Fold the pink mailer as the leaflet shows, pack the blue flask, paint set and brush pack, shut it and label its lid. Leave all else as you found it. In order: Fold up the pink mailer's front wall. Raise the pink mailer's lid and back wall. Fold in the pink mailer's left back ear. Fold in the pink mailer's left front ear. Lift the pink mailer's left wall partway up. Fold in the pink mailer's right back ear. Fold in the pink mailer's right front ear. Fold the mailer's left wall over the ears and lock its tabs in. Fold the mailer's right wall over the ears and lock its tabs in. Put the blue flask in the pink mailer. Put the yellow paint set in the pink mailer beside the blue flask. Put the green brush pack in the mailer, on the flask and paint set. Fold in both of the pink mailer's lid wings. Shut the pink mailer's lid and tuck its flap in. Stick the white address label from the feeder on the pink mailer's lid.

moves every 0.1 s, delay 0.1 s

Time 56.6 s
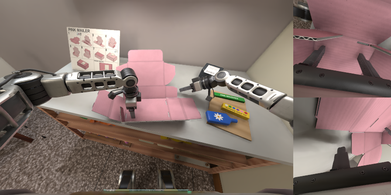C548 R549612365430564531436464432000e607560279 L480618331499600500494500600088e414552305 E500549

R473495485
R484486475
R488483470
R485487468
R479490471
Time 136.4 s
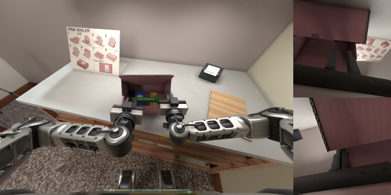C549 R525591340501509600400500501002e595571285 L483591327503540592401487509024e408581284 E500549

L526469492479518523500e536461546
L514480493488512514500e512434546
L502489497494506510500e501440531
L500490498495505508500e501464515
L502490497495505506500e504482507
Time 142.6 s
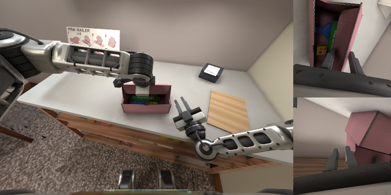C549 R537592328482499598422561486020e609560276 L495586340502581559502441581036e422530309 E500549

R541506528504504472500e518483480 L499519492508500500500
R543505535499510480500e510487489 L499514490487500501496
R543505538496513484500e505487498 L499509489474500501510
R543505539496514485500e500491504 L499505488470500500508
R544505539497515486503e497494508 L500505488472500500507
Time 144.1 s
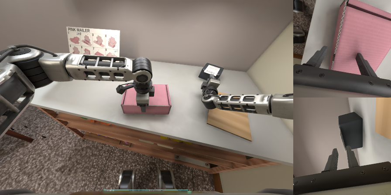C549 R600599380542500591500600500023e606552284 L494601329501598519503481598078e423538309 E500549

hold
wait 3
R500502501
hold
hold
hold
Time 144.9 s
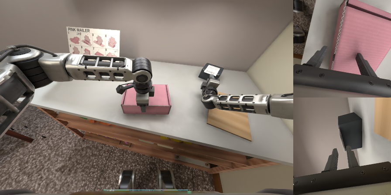C549 R600600380542500591500600500023e606552285 L494601329501598519503481598078e423538309 E500549

R503500508 L499494500
R507500516 L500482501498499500497
R508500519500499500500 L502471507498491498500
R508500518 L503470512498481497493
R508500516 L505479515498476496500
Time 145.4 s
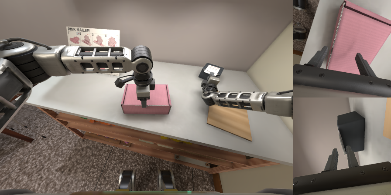C549 R603599387542500591500600500023e604553286 L495592331501599517493484598068e423535309 E500549

R506500513 L506488517497474496493
R503501508 L505493517497473496500e510496502
R501501503500500500477 L505495517498473497496
L505495518498472497500
L506495517497472497495
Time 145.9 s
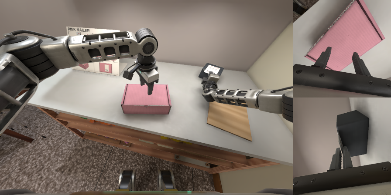C549 R605600391541500591500600500000e601554289 L498586340500599512444490582057e428533310 E500549

L505495517497473497500
L506495517498473497496
L506495517498473498500
L505495518498473499496
L505495518498473499500
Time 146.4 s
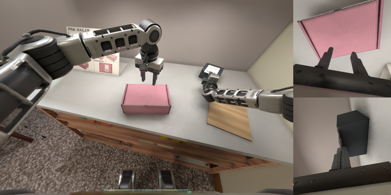C549 R605600391541500591500600500000e601554289 L501583350500600506410498543044e437533311 E500549

L505495517498474498496e517495500
L504495513499478499500
L503497510499484499496
L502499505499492499500
L501499502500498500500
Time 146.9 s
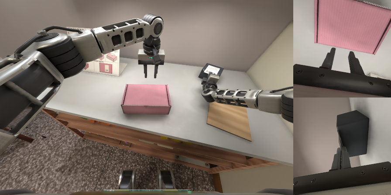C549 R605600391541500591500600500000e601554289 L503581357501600503400501504036e446532311 E500549

hold
L500500500
hold
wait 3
R500500499
hold
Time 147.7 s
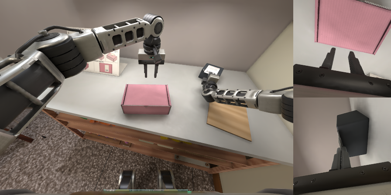C549 R605600391541500591500600500000e601554289 L503581357500600503400500503036e446532311 E500549

hold
hold
R499491497
R498483494
R497479492
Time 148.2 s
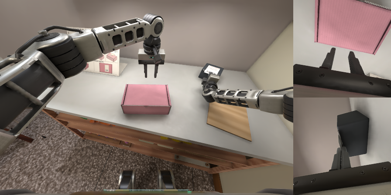C549 R605599390541500591500600500000e602553288 L503581357500600503400500503036e446532311 E500549

R494479490
R487481485499498500500e514485490
R478484479498495500500e516485486
R470489473497492501500e515488485
R464494470497490501500
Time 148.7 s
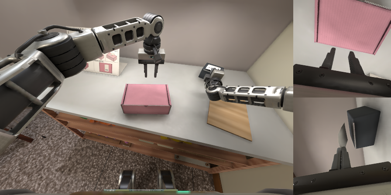C549 R599588383538502592499600498000e610546282 L503581357500600503400500503036e446531311 E500549

R461497469497489500500
R461497469497489500500
R462496469498489501500
R462496469499489501500e505498492
R461497469500488500500e503498495
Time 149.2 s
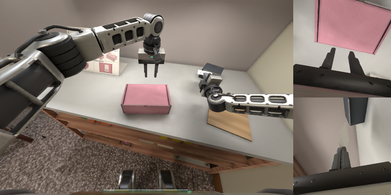C549 R578585366519508598499600492000e616543274 L503581357500600503400500503036e446531311 E500549

R461497469500488500500
R462497469501489500500
R462497468502489500500
R462497469502489501500
R461497469503489501500e494507508
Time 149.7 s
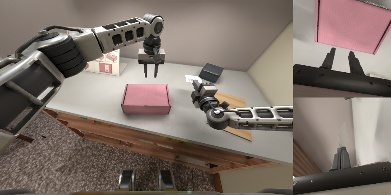C549 R556583348498507600500600493000e617544272 L503581357500600503400500503036e446531311 E500549

R460497471504490500500e490509514
R459498474504491500500e486513518
R458501480503493500500e478518523
R456503487502495500500e471520528
R455505494e464522530
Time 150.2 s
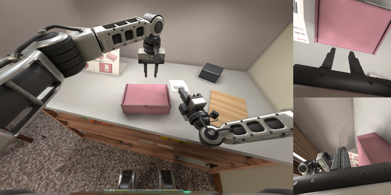C549 R534582333480501598500600499000e610550280 L503581357500600503400500503036e446531311 E500549

R455507499e459524528
R455508501e457523524
R458509501e459520519
R467513500e467518511
R477517500e476515505
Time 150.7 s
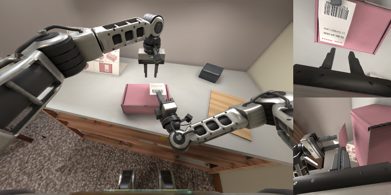C549 R509586332478500598500600500000e588563295 L503581357500600503400500503036e446531311 E500549

R489517500
R497516500
R500510500
hold
hold
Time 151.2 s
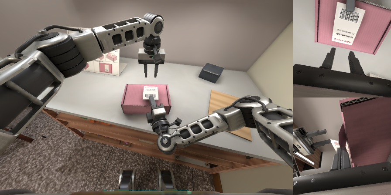C549 R503594333478500598500600500000e580569295 L503581357500600503400500503036e446531311 E500549

hold
L500509499
L500519499
L500527498
L500529498
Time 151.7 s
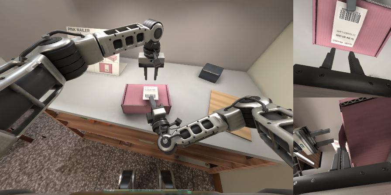C549 R503594333478500598500600500000e581569295 L503586357500600503400500503036e446534311 E500549

L500526498
L500521499e500507500
L500516500
L500512500
L500507500
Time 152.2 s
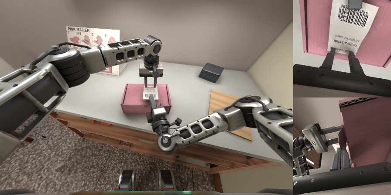C549 R503594333478500598500600500000e581569295 L503598356500600503400500503036e446539311 E500549

R499500499500499500510
R499500499500499500509
hold
R500501500500500500500
R500501498
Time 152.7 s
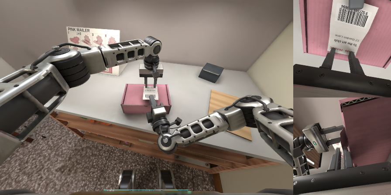C549 R503593333478500597500600500008e581568296 L503598357500600503400500503036e446540311 E500549

R502501489
R505500480
R507500474e507512488
R507502473e510520480
R504513483e507521479
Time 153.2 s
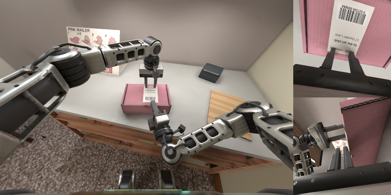C549 R505594323477500597500600500008e582572293 L504598357500600503400500503036e446540311 E500549

R501523496 L500506499
R499519506 L500506492
R498510511 L499506484
R498504508 L499507479
L500507476
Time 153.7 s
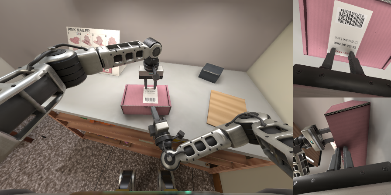C549 R505602322478500597500600500009e583579287 L503598353500600505400500503036e443540312 E500549

L500507475
R500500504 L499507475
L500507475
L499507476
L499507476
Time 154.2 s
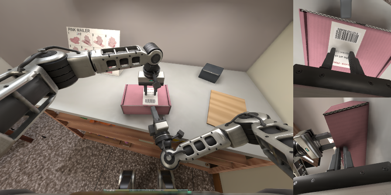C549 R505602323478500597500600500009e583579287 L503599342500600505400500503036e437541311 E500549

L499507475
L500507474
L500507476
L499507484
hold
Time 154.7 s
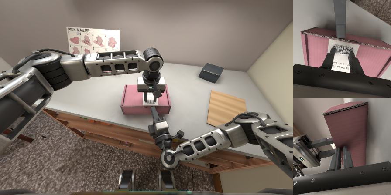C549 R505602323478500597500600500008e583579286 L502599332500600505400500503036e433542311 E500549

hold
L500506496
R500498501 L500504496
R502495490499498500500 L500493496e500492501
R504492477498494500500 L497479497
R501493473496484498500 L484465501
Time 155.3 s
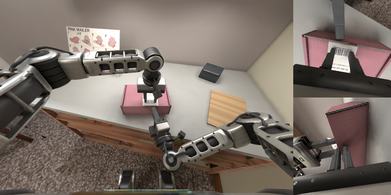C549 R505600319475501597500600499008e584578286 L502596330500600503400500503036e432540311 E500549

R496494476495475498512 L469461503500500500505
R494495478497470499500e541467490 L454471505
R494496478501469501521e542473479 L444483505499500500507
R496497481503474503500e533483475 L439489506
R497498486504481504515e520490482 L439490506500500500505
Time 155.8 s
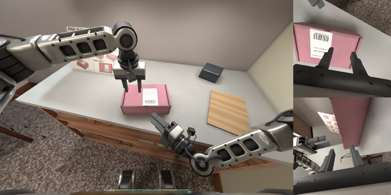C549 R503597306433504574503600497040e603566280 L480581332501600503400501504046e415533307 E500549

R498500492503489502500 L439490506
R499501497501496501505 L442491505500500501504
L454493504
L468495503500500500505
L483497502
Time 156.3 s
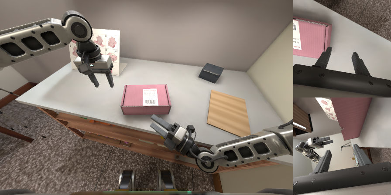C549 R503597303423500564500600500060e608563276 L450577335501600504400501504060e392532293 E500549

hold
hold
hold
hold
L511503499
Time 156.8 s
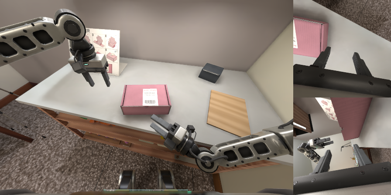C549 R503597303423500564500600500060e608563276 L447576336501600504400501504060e390532291 E500549

L524506498
L539509497499499501500e524499520
L549511495500499500495
L554513495500499500500
L556514495500499500494
